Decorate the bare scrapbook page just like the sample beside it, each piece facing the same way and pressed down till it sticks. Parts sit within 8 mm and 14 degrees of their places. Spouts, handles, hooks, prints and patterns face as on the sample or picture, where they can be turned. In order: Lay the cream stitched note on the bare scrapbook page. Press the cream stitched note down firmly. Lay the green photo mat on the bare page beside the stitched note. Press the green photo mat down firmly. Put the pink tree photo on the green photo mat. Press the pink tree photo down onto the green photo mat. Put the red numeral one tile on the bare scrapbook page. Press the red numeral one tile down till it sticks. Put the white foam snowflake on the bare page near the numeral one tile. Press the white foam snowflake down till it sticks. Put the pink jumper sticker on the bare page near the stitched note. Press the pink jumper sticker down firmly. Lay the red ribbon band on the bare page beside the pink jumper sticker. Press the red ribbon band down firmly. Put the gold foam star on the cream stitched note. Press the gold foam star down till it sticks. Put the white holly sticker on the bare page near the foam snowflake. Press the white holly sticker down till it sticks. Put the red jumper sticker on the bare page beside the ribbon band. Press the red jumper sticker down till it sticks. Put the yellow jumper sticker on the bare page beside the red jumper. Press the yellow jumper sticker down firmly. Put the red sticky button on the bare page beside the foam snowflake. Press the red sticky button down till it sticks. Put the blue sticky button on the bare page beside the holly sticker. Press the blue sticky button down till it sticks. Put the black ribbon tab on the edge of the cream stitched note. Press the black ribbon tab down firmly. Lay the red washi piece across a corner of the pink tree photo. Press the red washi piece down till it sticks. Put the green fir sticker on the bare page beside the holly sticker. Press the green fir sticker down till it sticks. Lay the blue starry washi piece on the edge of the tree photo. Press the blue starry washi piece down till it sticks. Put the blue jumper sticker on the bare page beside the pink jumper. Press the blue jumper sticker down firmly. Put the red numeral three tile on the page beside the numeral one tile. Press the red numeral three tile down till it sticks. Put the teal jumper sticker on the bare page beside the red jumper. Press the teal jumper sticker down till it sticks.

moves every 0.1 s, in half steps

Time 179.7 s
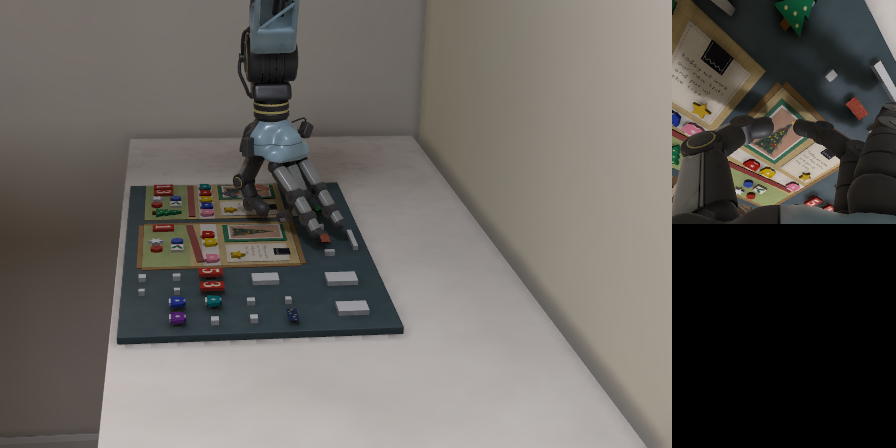C520 R478665702503600498576496435023t500475658i530623658m500522660r470625657e474502637

hold
hold
R504492497500502500500t500497501m500504500
R509484495500508500500t500494501m500507500
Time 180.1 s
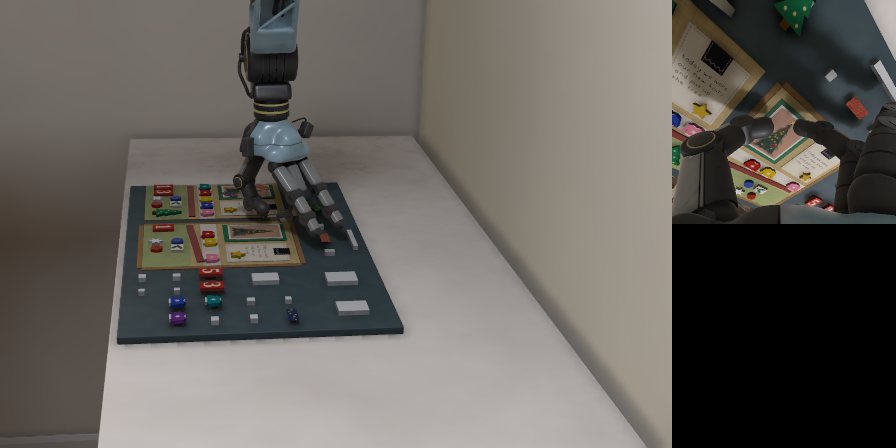C520 R478665702503600498575496434024t500475658i530623658m500523660r470625657e474501636

R519484490500518500500t500493500m500507499
R528490483500524500500t500495500
R535496480502530500500m500502500
R539498479502536502500
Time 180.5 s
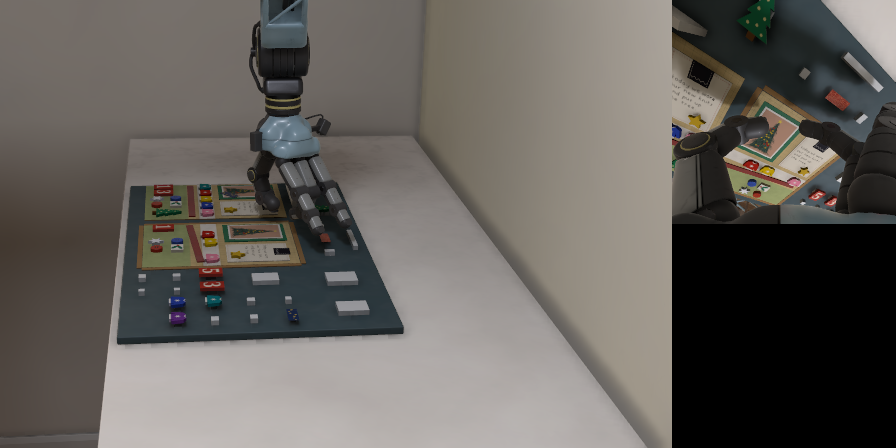C520 R484662699502600498563497422037t500469658i530623658m500529660r470625657e475500632

R539500477500536502500
R541500477500536500500
R539500479500536500500e504502482
R539500479500536500500e502500482
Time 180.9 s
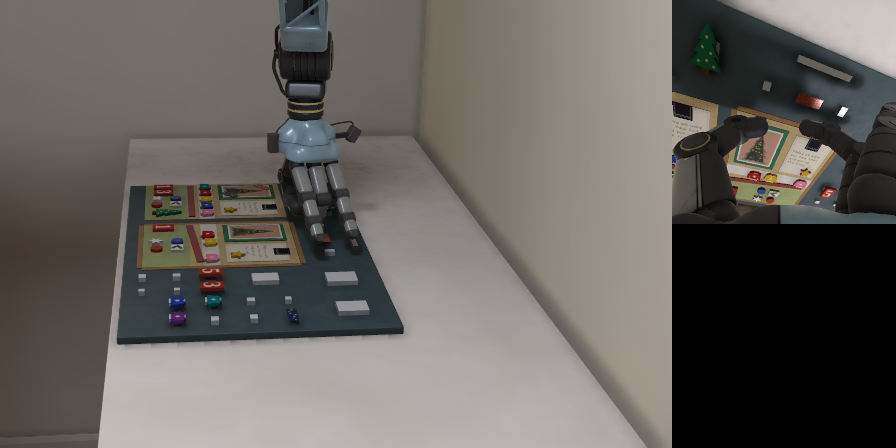C520 R491662694501600498542497409038t500468658i530623658m500529660r470625657e476501627

R537502478500534500500e502502484
R535504480502530500500
R526508487502522500500
R515512492500514500500
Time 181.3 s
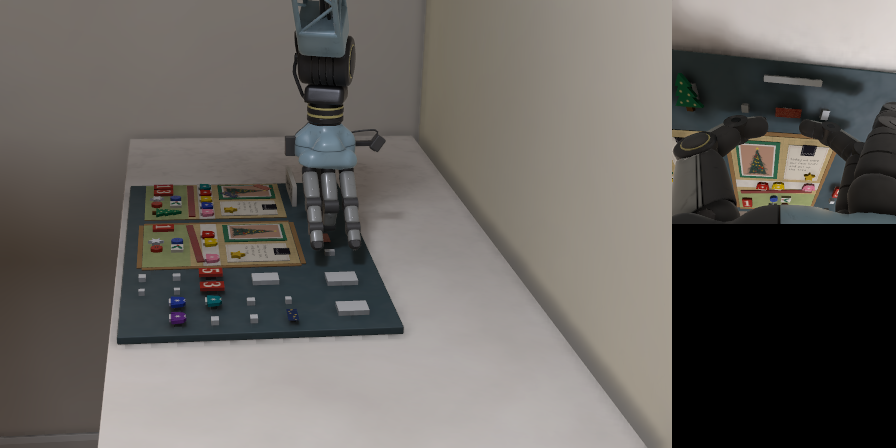C520 R500663690500600499517499402038t500468658i530623658m500529660r470625657e477503624

R507510495
R502504498
hold
hold
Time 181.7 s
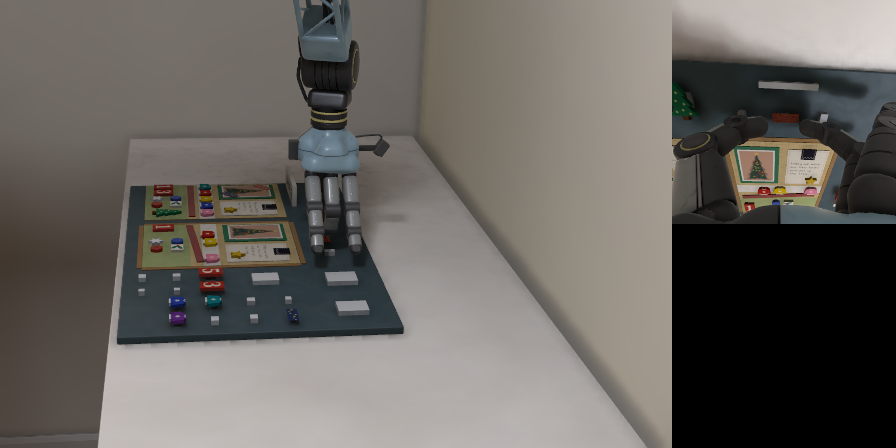C520 R501665689500600498515498401038t500468658i530623658m500529660r470625657e476504624

R498508498
R499516494500500498500
R499520494
R500516498
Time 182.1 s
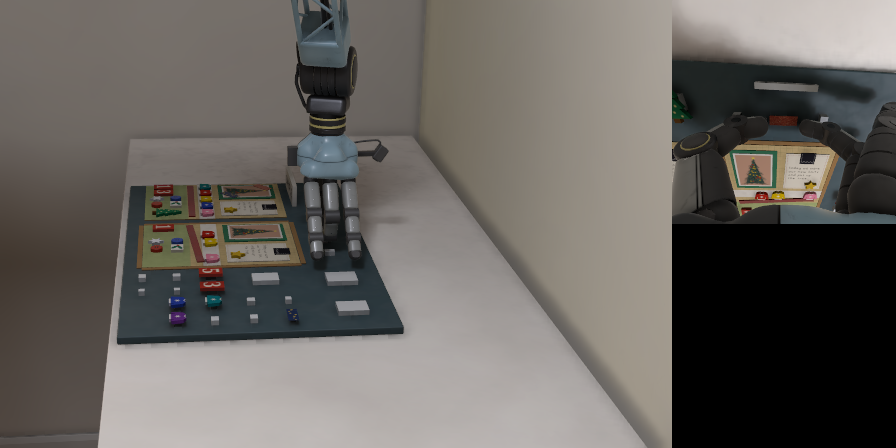C520 R500668688501600498515498401038t500468658i530623658m500529660r470625657e476506624

R500510500
hold
hold
Rt500505500m500496500
